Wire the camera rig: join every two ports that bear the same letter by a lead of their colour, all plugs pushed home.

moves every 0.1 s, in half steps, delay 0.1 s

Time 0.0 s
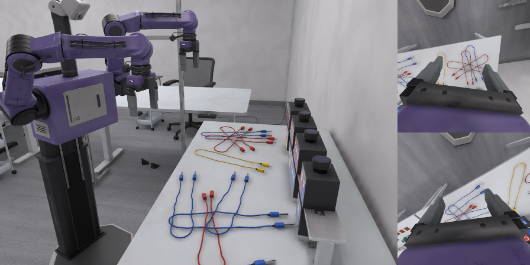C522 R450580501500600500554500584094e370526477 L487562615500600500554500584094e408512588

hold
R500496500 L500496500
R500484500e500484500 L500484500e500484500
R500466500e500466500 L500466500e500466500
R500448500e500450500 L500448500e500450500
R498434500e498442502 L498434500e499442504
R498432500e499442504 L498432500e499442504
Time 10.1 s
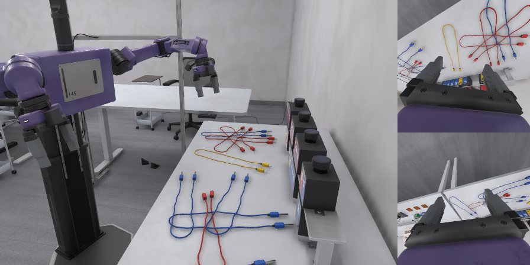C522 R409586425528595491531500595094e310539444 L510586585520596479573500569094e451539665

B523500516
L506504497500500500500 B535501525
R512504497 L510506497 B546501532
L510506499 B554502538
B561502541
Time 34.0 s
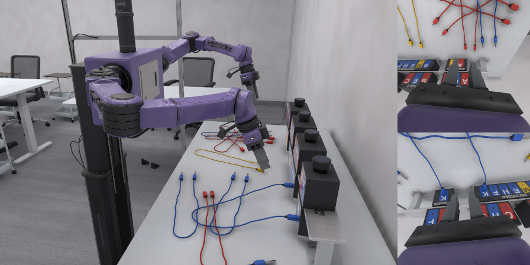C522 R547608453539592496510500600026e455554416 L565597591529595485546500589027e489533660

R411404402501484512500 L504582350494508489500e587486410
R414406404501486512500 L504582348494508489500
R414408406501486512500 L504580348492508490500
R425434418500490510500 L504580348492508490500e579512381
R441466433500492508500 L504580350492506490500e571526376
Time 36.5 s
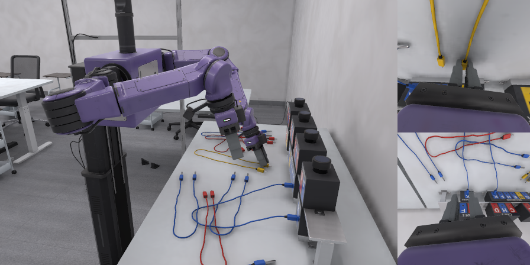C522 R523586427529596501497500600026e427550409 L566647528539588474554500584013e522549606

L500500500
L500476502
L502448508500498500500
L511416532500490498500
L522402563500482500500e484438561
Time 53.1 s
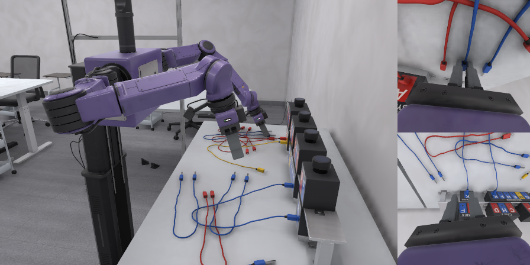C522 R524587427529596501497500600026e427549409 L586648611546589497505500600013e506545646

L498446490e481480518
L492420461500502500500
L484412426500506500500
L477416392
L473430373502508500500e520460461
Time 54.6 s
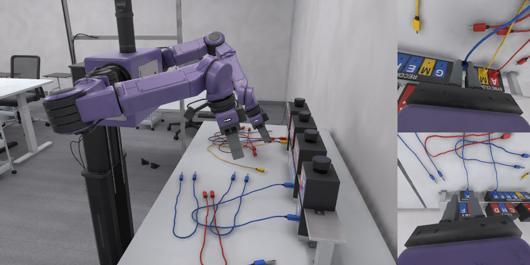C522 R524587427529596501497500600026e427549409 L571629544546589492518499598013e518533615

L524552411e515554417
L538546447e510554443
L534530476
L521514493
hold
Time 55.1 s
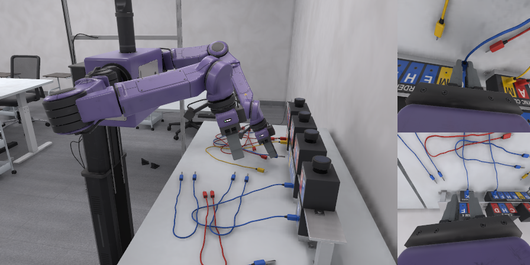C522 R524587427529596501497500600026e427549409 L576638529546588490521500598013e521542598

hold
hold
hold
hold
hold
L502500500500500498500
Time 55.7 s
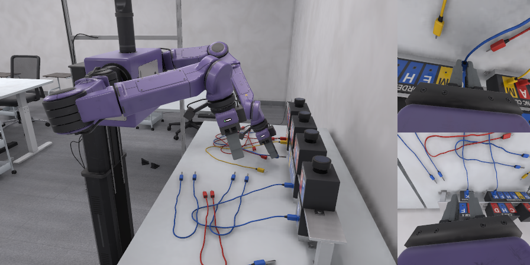C522 R524587427529596501497500600026e427549409 L576638529546588490521500598013e521543598

L506502499
L509502496
L513502495500500498500
L513500495
L514500497
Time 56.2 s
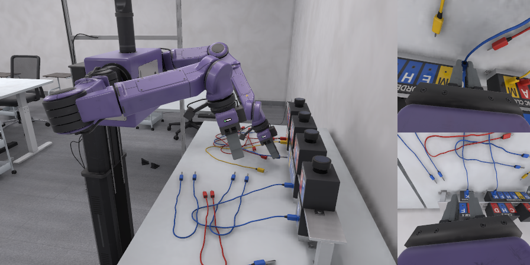C522 R524587427529596501497500600026e427549409 L578639529547588490521500598013e521544597

L514498497
L514498497
L516500497
L518500498
L516500499
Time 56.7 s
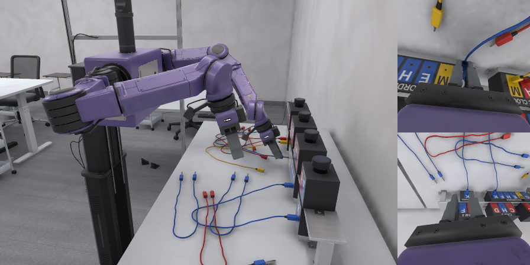C522 R524587427529596501497500600026e427549409 L581639528547588489521500598013e521545596

L516500499
L518500498
L520500498
L520500498
L520500498
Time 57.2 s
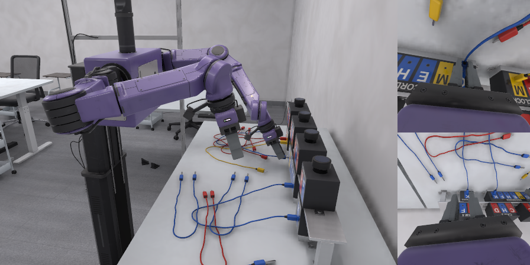C522 R523587427529596501497500600026e427549409 L583639527547588489521500598013e521546595

L522500497
L526502497
L530502496
L532502495
L529502494
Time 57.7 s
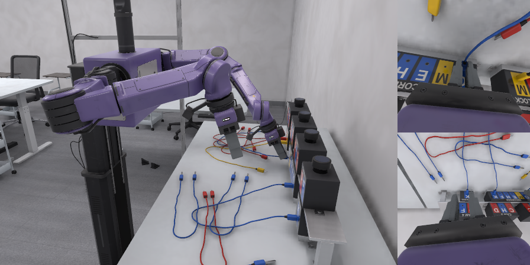C522 R523586427530596501497500600026e427549409 L585638527546588490521500598013e521548593

L527500494
L529500494
R507504496 L535502492
L539502492
R511506496 L508508498500500500500
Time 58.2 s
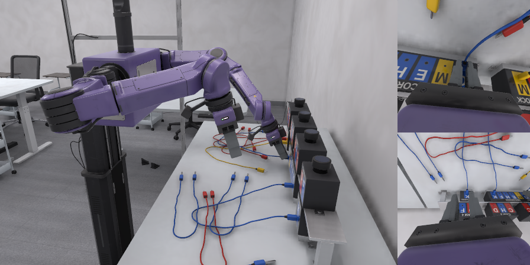C522 R522586427530595500497501600026e427549409 L586639527546588490521500598013e521549592

hold
hold
hold
hold
L509506496
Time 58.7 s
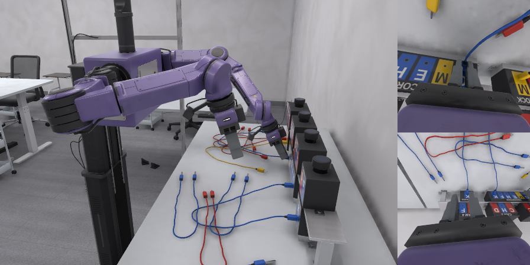C522 R523586427530596501497500600026e427549409 L586639527546588490521500598013e521548592

L505506497
R506504499 L498506498
L496506501
hold
hold
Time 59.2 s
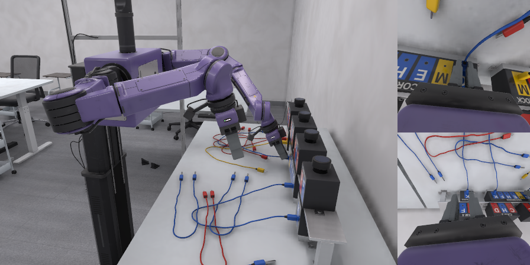C522 R524587427529596501497500600026e427549409 L586639527547588490521500598013e521547593

hold
L500500500500500500500
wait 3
L500500500500500500513
hold
hold
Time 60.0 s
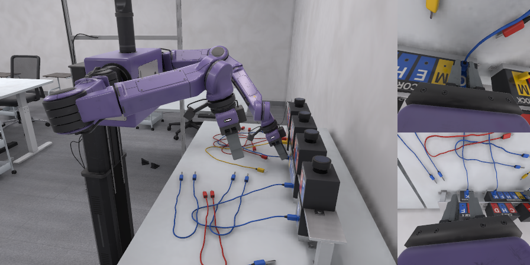C522 R524587427529596501497500600026e427549409 L586639527547588490521500598026e521547593

hold
L498498500
L484486503500500502500
L466470505501502504500
L438452497501512504500
L415442484500528502500e494440538
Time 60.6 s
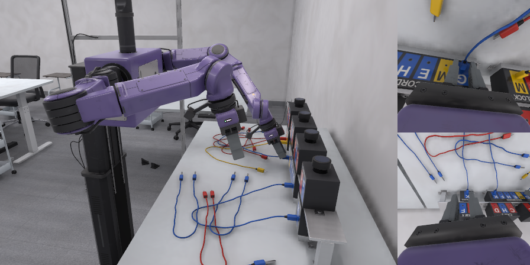C522 R524587427529596501497500600026e427549409 L583636527546588490522500598026e521545594

L394456463500542502500e493452536
L385484449500550502500
L399518450500546502500
L428544460500536502500
L458544476
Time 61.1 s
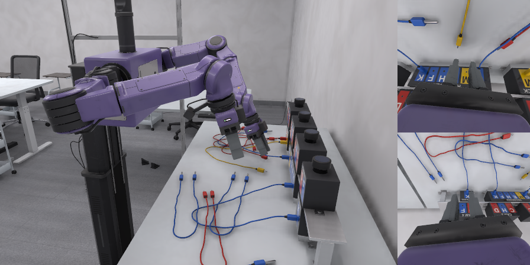C522 R524587427529596501497500600026e427549409 L563631519541589478548500588026e520536599

L481528490498510502500
R500498502 L493510497
hold
hold
hold
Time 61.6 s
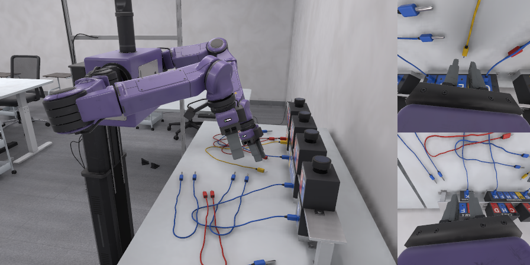C522 R524587427529596501497500600026e427549409 L559636518538589475554501584026e520539598

L500526500
L498552500e505536493
L498568500
L498562502
L500542502500502498500
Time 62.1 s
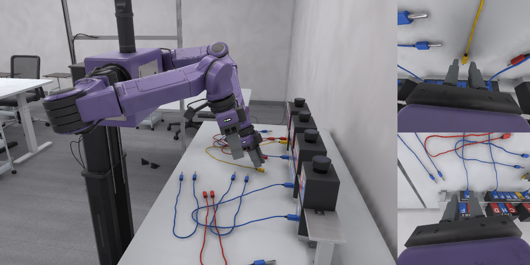C522 R524587427529596501497500600026e427549409 L559644517538589475554501584026e521543596

L500522502500502498474
hold
hold
hold
L500496500
L500476500500498500500
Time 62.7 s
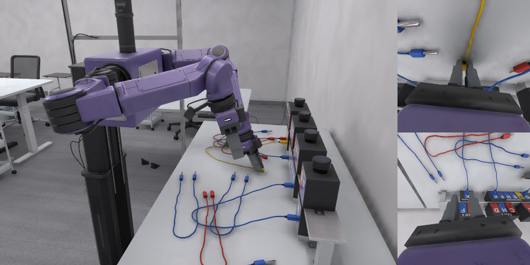C522 R524586427529596501497500600026e427549409 L559648518539589474555501584013e521546595

L504452499500494500500
L521422504500476500500
L542410505502458500500e492452491
L569440506502446500500
L586482502502446500500
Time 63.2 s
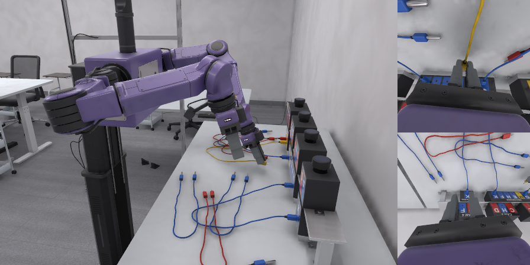C522 R524586427529596501497500600026e427549409 L562638518541589478545501589013e520540596

L585518496500460500500
L570528493
L542522495
hold
hold
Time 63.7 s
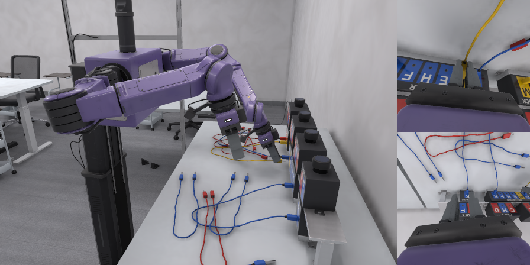C522 R524587427529596501497500600026e427549409 L576637518545589490522500598013e520545587

hold
hold
hold
hold
hold
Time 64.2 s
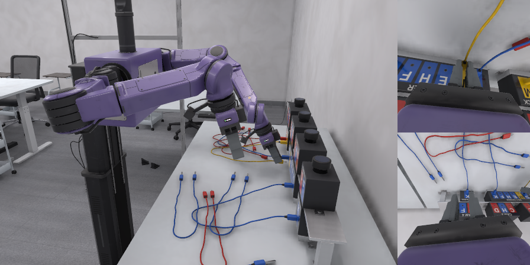C522 R524587427529596501497500600026e427549409 L577638517545589490521500598013e520546587

L502498500500500502500
L503498497501500504500
L507500496
L511500496
L514500497
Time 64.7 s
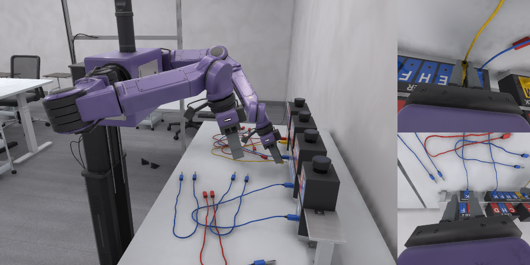C522 R524587427529596501497500600026e427549409 L578638517544589490521500598013e520546587

L516498499
L514500499
L516500497
L516500497
L518500496
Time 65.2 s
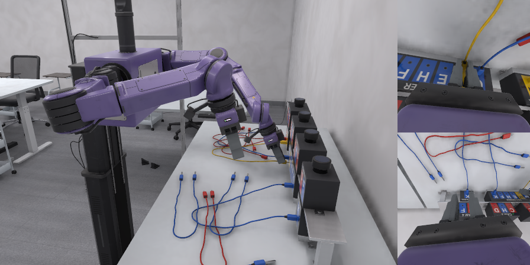C522 R524586427529596501497500600026e427549409 L580638517543590490521500598013e520548585

L520500496e501518496
L520500496
L522500495
L525500495
L529500494
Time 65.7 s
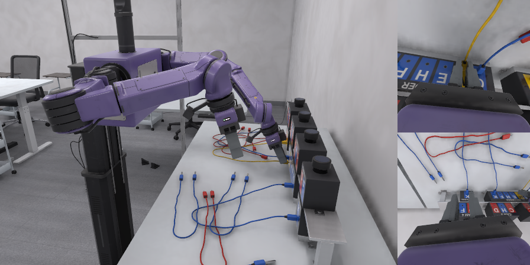C522 R523586427530596501497500600026e427549409 L582638516542590491521500598013e520551585

L531500493
L531500493
L537500492
L507506496500500500500
L508504498500500498500
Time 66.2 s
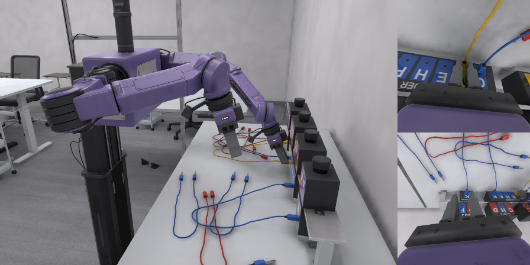C522 R522586428530595500497501600026e427549409 L583638516542590491522500598013e519553583

hold
hold
L509504496
hold
L509504496498500498500
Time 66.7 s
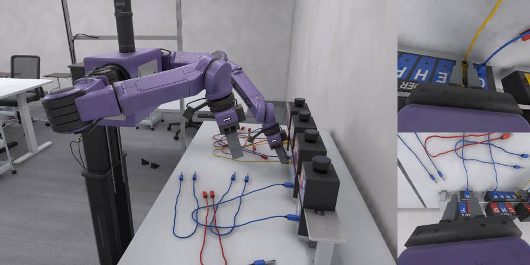C522 R523586427530596501497500600026e427549409 L583638516542590491522499598013e520551584

L505500497497500497500
L500500498
L496500499
hold
hold
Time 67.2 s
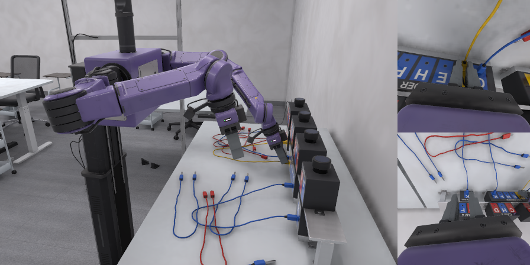C522 R524587427529596501497500600026e427549409 L583638516543590491521500598013e520550584

hold
L496500499500500500513
hold
hold
R502512491 L489486504
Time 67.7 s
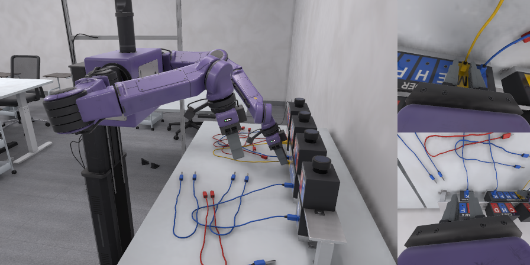C522 R524587427529596501497500600026e427549409 L582638516544589491521500598026e520550584

R509532478500498498500 L473464508
R515560458501494494500 L461440529500502502500e503436551
R522584440500492490500 L455422559501504504500e501420582
R526604429501490487500 L460418592501508504500e498420613
R528614422501488485500 L468418619501508506500e488424634
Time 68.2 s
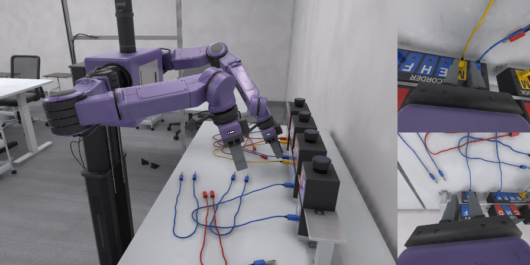C522 R526594422532595502494500600026e426551409 L577631520543590490522500598026e520541591

R530618420501486484500 L476426634502510508500e478438644
R529620418501486484500 L479428642502510508500e466450646
R529620418501486484500 L479430642502512510500e456462647
R528620420501488484500 L479428641504512509500e445474645
R525610433501490485500 L479428641504512509500e437484636
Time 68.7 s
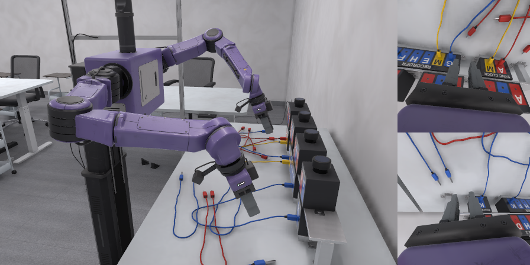C522 R532618406540591507485499599026e427555409 L572615545539591488529500596026e515528619

R518596449500494490500 L480430643504512509500e428496632
R512568469 L480430643504512509500e421504625
R505538485 L478430644504512509500e417518618
R501516496500500498500 L478430644504512507500
L478430644504510507500
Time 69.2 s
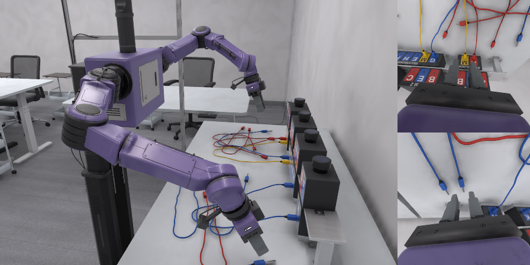C522 R536636396545589509480500598026e434559410 L568600574533593487537500593026e501527646

L479430642504510507500
L481432639504510507500
L484452624504508507500
L487482601503506505500
L490504570
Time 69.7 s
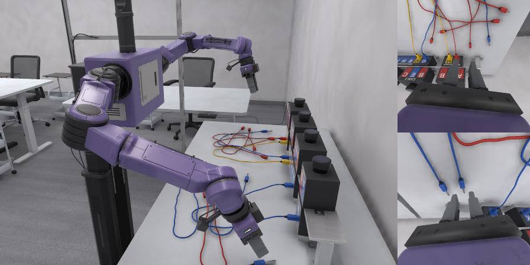C522 R536636396546588509480500598026e434560410 L565587600529595486543500590026e484535663

hold
hold
hold
hold
hold
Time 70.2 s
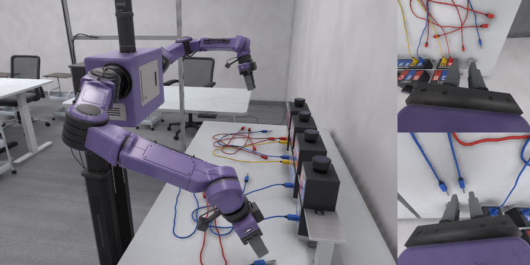C522 R536636396546588509480500598026e434560410 L563587611527595487545500589026e480539666

hold
hold
L500500502
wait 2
R500504500
R500526500
R500550500
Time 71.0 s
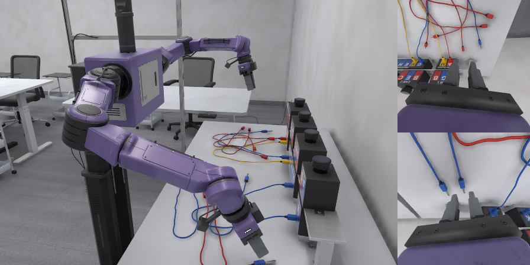C522 R536637396546588509480500598026e434560410 L563587611527596487545500590026e480539666

R500564500
R500560500 L500500500
R500542498
R500522500500500498474
hold
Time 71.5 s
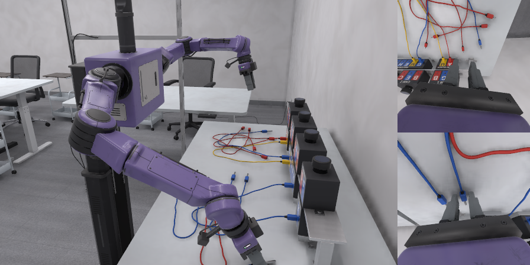C522 R536647396546588509480500598026e437563411 L563587611527596487545500590026e480539666

hold
hold
R500496500
R500474500
R500446502500502500500
R502412508500510500500
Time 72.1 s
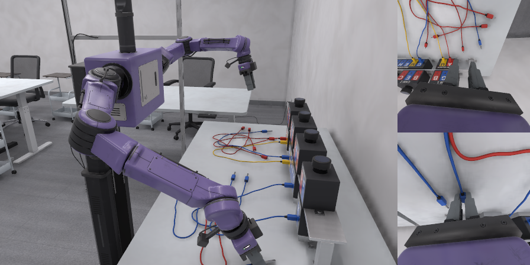C522 R536647396546588509480500598013e437563411 L563587611527596487545500590026e480539666

R506386517500516500500
R509370525500524500500
R511364534500528500500
R516368548500530500500e480478500
R522382567500532500500
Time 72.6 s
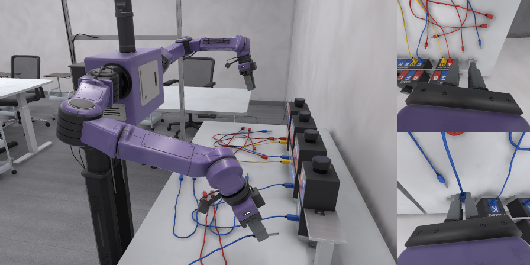C522 R537625399547588504492500600013e431556409 L563587611527596487545500590026e480539666

R530414592500532500500
R538450610500532500500
R552484610500530500500
R565506592500524500500
R566522558502516500500
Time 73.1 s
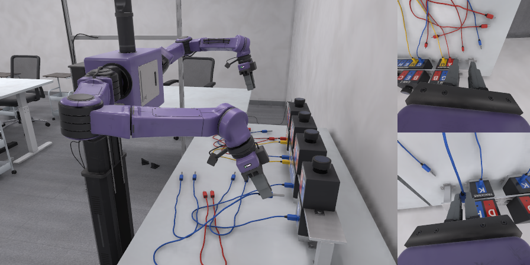C522 R542609415547588494512500599013e435553409 L563587611527596487545500590026e480539666

R558528524
R540522504e537512512
hold
hold
L498498500
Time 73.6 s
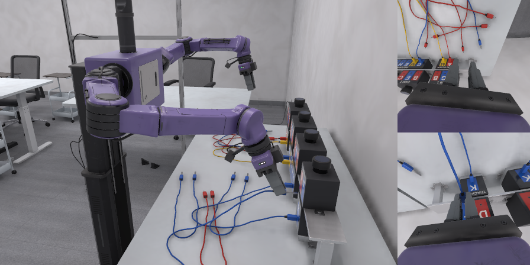C522 R554613424546588490521500598013e447554412 L563587611527596487545500590026e480539666

hold
hold
R502500500
R506500501
R510500500
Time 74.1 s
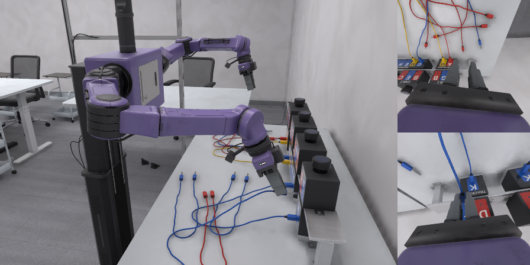C522 R554613424546588490521500598013e447554412 L563587611527596487545500590026e480539666

R514500499498502500500
R516500497
R516500497
R514500497500500500500
R514500497
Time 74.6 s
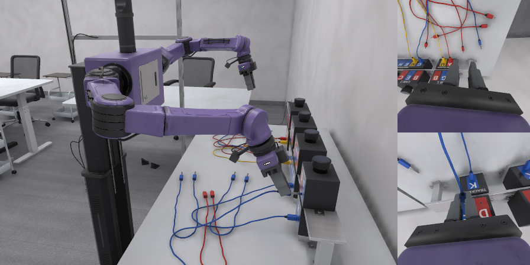C522 R557613423546588489522501598013e449554413 L563587611527596487545500590026e480539666

R516498499
R518498498
R516498499
R516498499
R518498498
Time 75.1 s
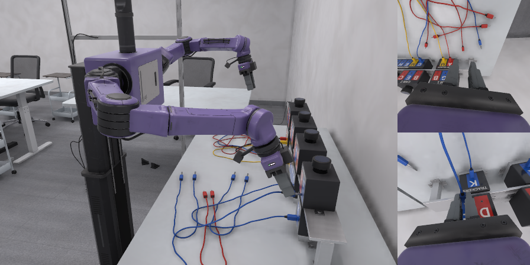C522 R559613422545589489522501598013e452554415 L563587611527595487545500590026e480539666

R520500500 L502502502
R520500500 L502502502
R520498500
R524498499
R528500498
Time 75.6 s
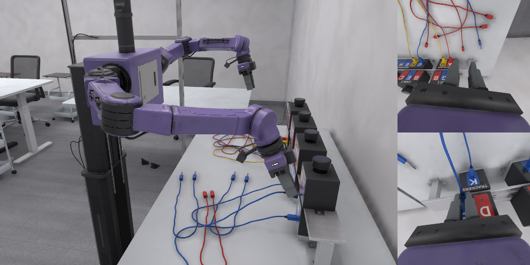C522 R561613422545589489522501598013e455554416 L562586611527595487545500589026e480540666

R530500498
R532500497
R532500497 L506504501
R530500498
R532500497
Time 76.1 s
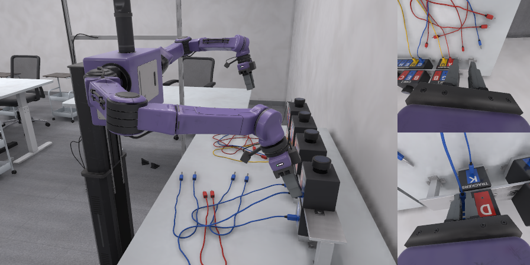C522 R564613421544589489522501598013e457554417 L562586611527595487545500590026e480540666

R536500496
R510508498500500502500
hold
R510508500500500500500
hold
